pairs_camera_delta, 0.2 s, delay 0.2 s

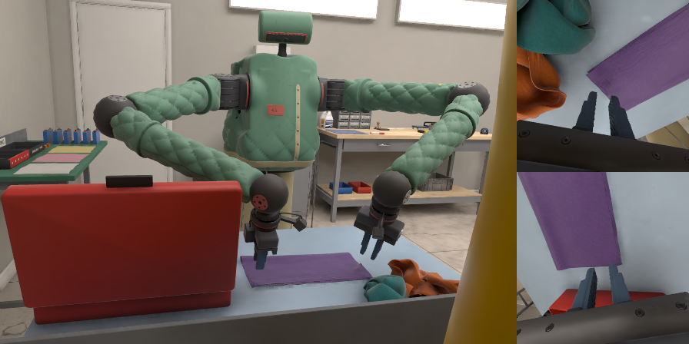R 2 223 971, -10 84 53, 19 54 -82, 20. L 298 215 1040, -11 84 54, -80 -39 45, 20. Base. Camera 504, 4 -97 -22

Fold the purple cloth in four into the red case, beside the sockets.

R: position x=+1 y=-17 z=-5 rotation rx=+0.1 ry=+0.0 rz=+0.1 | L: position x=+1 y=-17 z=-6 rotation rx=+0.0 ry=-0.1 rz=-0.1 | base forward=+0 left=+0 turn_left=+0.0
